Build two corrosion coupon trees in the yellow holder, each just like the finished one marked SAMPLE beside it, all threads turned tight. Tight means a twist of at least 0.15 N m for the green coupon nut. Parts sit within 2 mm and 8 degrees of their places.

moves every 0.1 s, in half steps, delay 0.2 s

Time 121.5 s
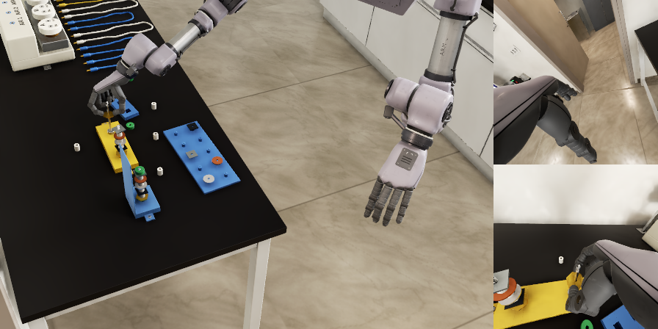C545 R411802602505590457400508506014t516526608i522565610m505544568r489541560l473539555e498734667 L586742478500600500554500584096t515512623i526395624m505394625r484394622l460398603e627743555

R500544500i500497499
R500530500t500501499
R500520500t500501500i500499500
R500512500t500499500i500501500
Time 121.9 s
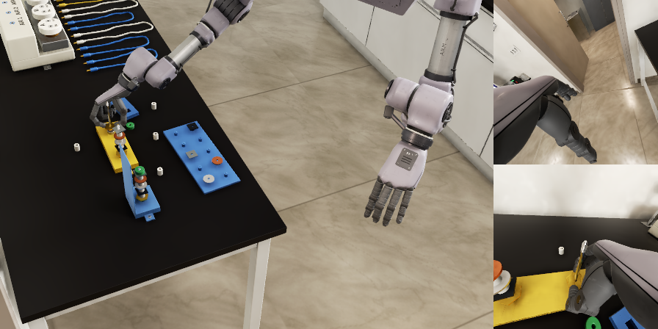C545 R411812602504590457400508506014t515525608i522565610m505544568r489541560l473539555e499737661 L586742478500600500554500584096t515512623i526395624m505394625r484394622l460398603e627743555

hold
Rt500498500i500502500
Rt500496500i500505500m500500502r500500502l500499502
Rt500493501i501508499m500500504r500499504l500499503
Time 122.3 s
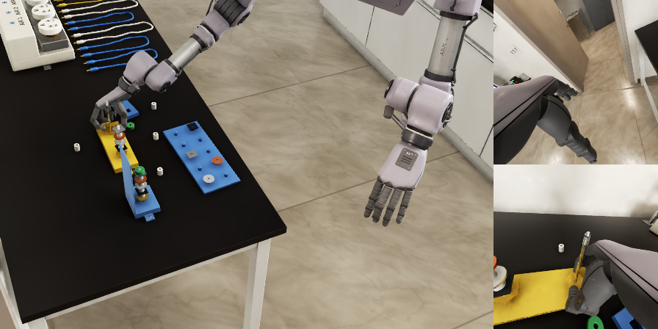C545 R411814602504590457400507506015t515524608i523566610m505544568r489541560l473539555e499737659 L586742478500600500554500584096t515512623i526395624m505394625r484394622l460398603e627743555

Ri501508499m500500505r500499505l500499503
Rt500497500m500500504l500500502
R500496500i500502500r500500502l500500502
R500476500
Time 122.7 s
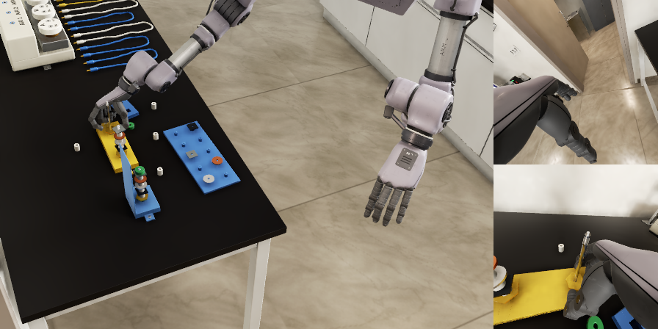C545 R411814602504590457400507506026t515518609i523574609m505544573r489540565l473538558e499737659 L586742478500600500554500584096t515512623i526395624m505394625r484394622l460398603e627743555

R498450501m500500501
R498424501
R500404500
R499398498
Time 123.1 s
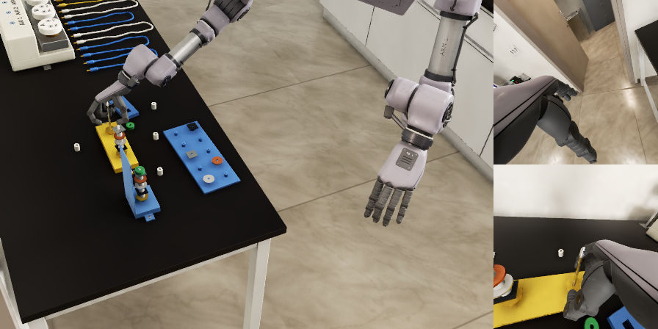C545 R411803602504590457400507506026t515518608i523575610m505544574r489540566l473538560e498735667 L586742478500600500554500584096t515512623i526395624m505394625r484394622l460398603e627743555

R503402495t500503500i500498500
R530430473499498498500t500506500i499495500
R558462448
R574488435500498497500i499495500
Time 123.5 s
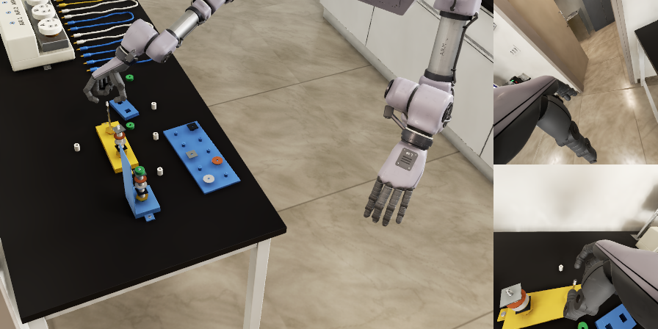C545 R413784599504590457400507506023t515520609i523573610m505544574r489540566l473538560e494728678 L586742478500600500554500584096t515512623i526395624m505394625r484394622l460398603e627743555

R574502432t500502500i500496500
R574512432
R574520432500498497500t500501500i500499500
R574530435t500499499i500498499
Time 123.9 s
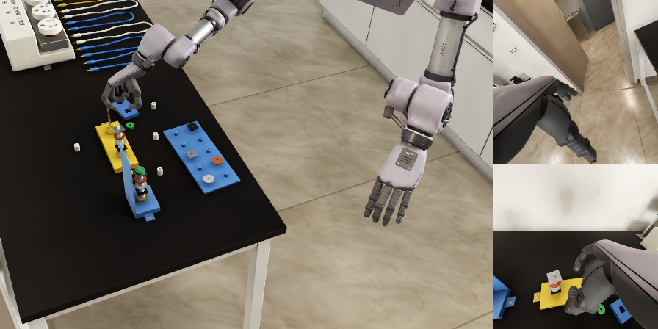C545 R430783585505590457400508505016t515524609i523567609m505544574r489540566l473538560e506738668 L586742478500600500554500584096t515512623i526395624m505394625r484394622l460398603e627743555

R570540438t500502499i499496499m500500497r500500497l500500497
R563552444t500501500i500501500m500500501r500500501l500499500
R557564449499498498500i500499500m500499500r500500501
R544576459i500503501m500500501l500500502
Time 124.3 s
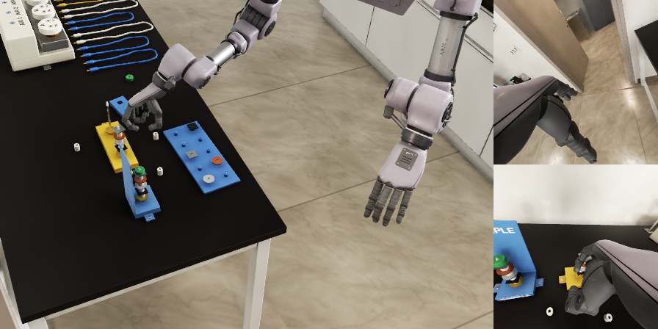C545 R445792572506590457401509504014t516526608i523565609m505544573r489540564l473538558e522746652 L586742478500600500554500584096t515512623i526395624m505394625r484394622l460398603e627743555

R533584471500500497500
R520576484
R508558494
R503540500
